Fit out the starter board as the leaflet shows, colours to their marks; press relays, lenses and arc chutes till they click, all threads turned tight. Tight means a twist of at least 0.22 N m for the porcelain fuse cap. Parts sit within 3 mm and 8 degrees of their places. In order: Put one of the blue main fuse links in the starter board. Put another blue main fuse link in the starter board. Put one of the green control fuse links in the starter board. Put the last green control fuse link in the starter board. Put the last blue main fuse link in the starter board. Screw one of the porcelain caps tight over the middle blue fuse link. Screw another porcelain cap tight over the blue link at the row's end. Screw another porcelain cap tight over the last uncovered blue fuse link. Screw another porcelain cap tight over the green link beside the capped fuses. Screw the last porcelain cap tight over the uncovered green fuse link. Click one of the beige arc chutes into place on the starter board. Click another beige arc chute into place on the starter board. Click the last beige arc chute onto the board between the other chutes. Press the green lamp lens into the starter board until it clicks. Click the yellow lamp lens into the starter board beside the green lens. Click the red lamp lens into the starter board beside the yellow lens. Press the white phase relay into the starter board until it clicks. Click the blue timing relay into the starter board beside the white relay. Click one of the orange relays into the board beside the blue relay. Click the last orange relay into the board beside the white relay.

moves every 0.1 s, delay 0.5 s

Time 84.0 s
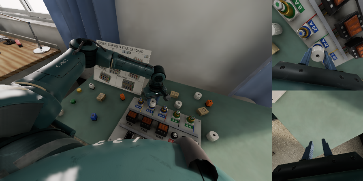C547 R630599243500600500571500570029e619546168 L524628337500600499401500483039e453546336 E525547

Re500503500 L499503500501560500500
L499503500501560500500
L499503500501561500500e500500500
L499503500502561500500
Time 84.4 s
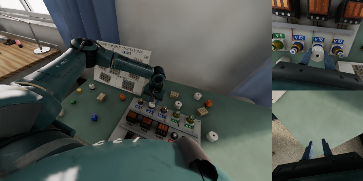C547 R630600243500600500571500570029e619546168 L524628337500600499422500563039e454546336 E525547

L499503500502561499500e500498500
L500503500502560499500
L500503500502560500500
L500503500502561499500e501498501
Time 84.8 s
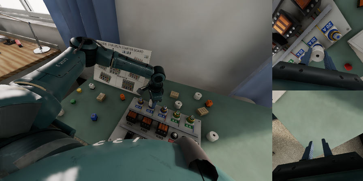C547 R630599243500600500571500570029e619546168 L524628337500600499497501600039e454544336 E525547

Re500504500 L500503500502561499500
L500503500502560499500
L500503500501560499500
L500503500501561499500
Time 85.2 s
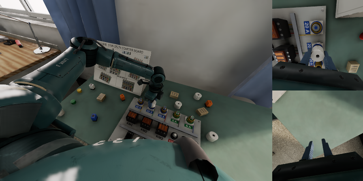C547 R630600243500600500571500570029e619546168 L524629337500600499573501568039e454545336 E525547

L500503500501561499500e498501500
L500503500501560499500
L500503500501556499500
L500503500501536499500e498500500
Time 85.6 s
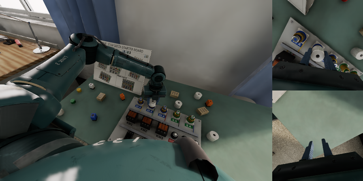C547 R630599243500600500571500570029e619546168 L524628337500600499599500488039e455542336 E525547

hold
hold
hold
L500503500500500500510
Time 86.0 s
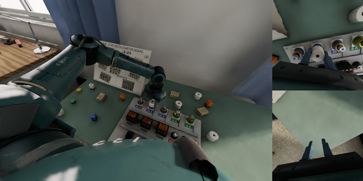C547 R630599243500600500571500570029e619546168 L524628337500600499555500417039e455543336 E525547

L500503500500500500509
hold
L500499500501500499500
L500499500501496499500
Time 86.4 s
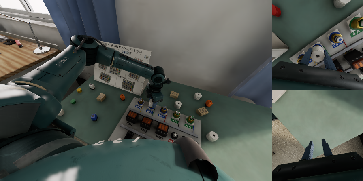C547 R630600243500600500571500570029e619546168 L524629337500600499527499404039e455543336 E525547

L500498500500476500500
L500498500499454500500e499499500
L500498500499443500500
L500499500499441500500e499500500
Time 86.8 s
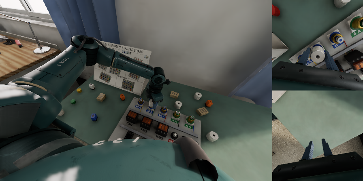C547 R630599243500600500571500570029e619546168 L524629337500600499527499404048e455544336 E525547

L500500500500440500500
L499501500500439500500e499500500
L499501500499440500500
L500500500499440500500e499500500
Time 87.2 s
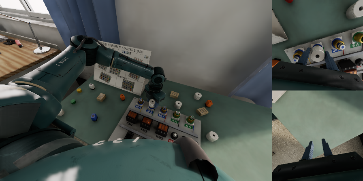C547 R630600243500600500571500570029e619546168 L524629337500600500565500424048e454544336 E525547

L500500500499440500500
L501499500500439500500e499500500
L500500500499439500500e499500500
L500500500499440500500
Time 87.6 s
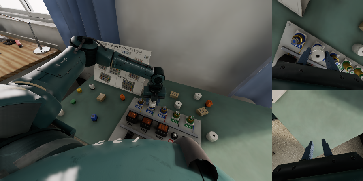C547 R630600243500600500571500570029e619546168 L524629337500600500600500500048e454544336 E525547

L500500500499440500500e499501500
L500500500500440500500
L500500500500440500500e499500500
L500500500499440499500
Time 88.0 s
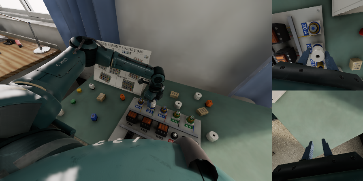C547 R630599243500600500571500570029e619546168 L524628337500600500565500576048e454544336 E525547

L500500500499440499500e499501500
L500500500499440500500
L500500500499440500500e501501500
L500501500499439500500
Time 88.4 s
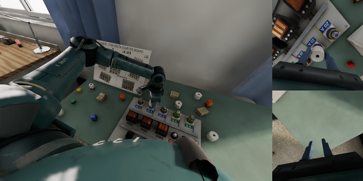C547 R630599243500600500571500570029e619546168 L524628337500600500485500599048e454544336 E525547

L500500500499440500500e499501500
L500500500499440500500
L500500500500440499500e499501500
L500500500500439500500
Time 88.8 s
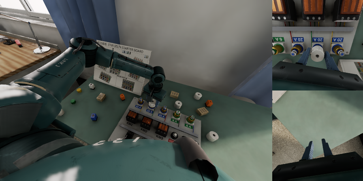C547 R630599243500600500571500570029e619546168 L524628337500600500415500553048e453545336 E525547

L500500500499439500500e499500500
L500500500499444500460
L500500500500464500460
L500500500500486500460
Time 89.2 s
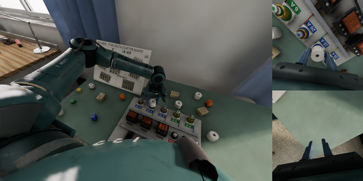C547 R630599243500600500571500570029e619546168 L524628337500600500405500470048e453545336 E525547

L500501500500498500490
L500501500500504500490
L500501500500524500490
L500501500501546500500e499498500
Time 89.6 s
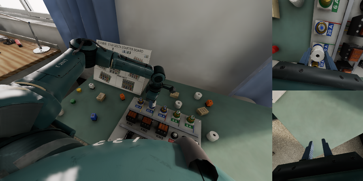C547 R630599243500600500571500570029e619546168 L524628337500600500457500410039e453546336 E525547

L500501500501558500500
L500501500501561500500e500497500
L500501500501561500500
L500501500501560500500e499497500
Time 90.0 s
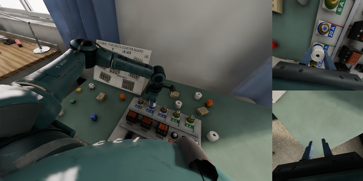C547 R630599243500600500571500570029e619546168 L524628337500600500456500410038e453546336 E525547

L499501500501560499500
L499501500502560499500e499497500
Re500502500 L499501500502560499500
L499501500501560499500e499497500
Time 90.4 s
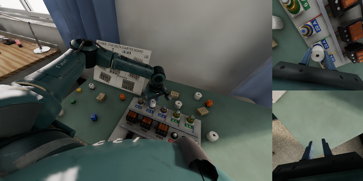C547 R630599243500600500571500570029e619546168 L524628337500600499405500470038e453546336 E525547

Re500504500 L499501500501560500500
L499501500501560500500e499497500
Re500504500 L499501500501561500500
L499501500501561500500e500497500
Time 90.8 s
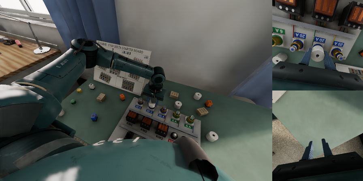C547 R630600243500600500571500570029e619547168 L524629337500600500415500553038e453546336 E525547

L499501500501560500500
L499501500501561500500e500497500
L499501500502561500500
L499501500502560499500e500497501
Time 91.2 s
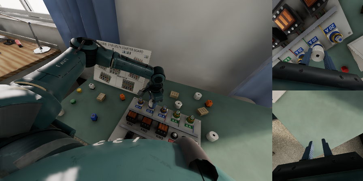C547 R630600243500600500571500570029e619547168 L524629337500600500485500599038e454545336 E525547

Re500503500 L499501500502560499500
L499501500502560499500
L499501500502561499500
L499501500502560499500
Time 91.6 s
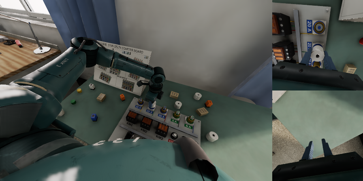C547 R630600243500600500571500570029e619546168 L524629337500600499566501575038e454545336 E525547

L500501500502560499500
L500501500502561499500e498499500
L500501500501561499500
L500501500501556499500e498498500
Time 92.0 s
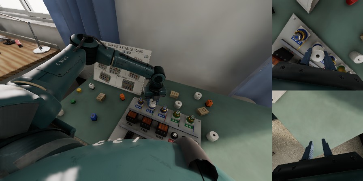C547 R630599243500600500571500570029e619546168 L524628337499600499600501499038e455542336 E525547

L500501500501536499500
L500501500501515499500
hold
hold
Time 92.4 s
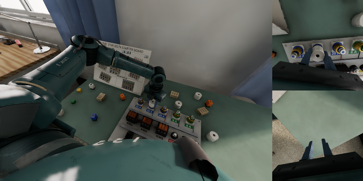C547 R630599243500600500571500570029e619547168 L524629337499600499564500423038e455544336 E525547

L500501500500499499510
hold
hold
L500500500501500499500
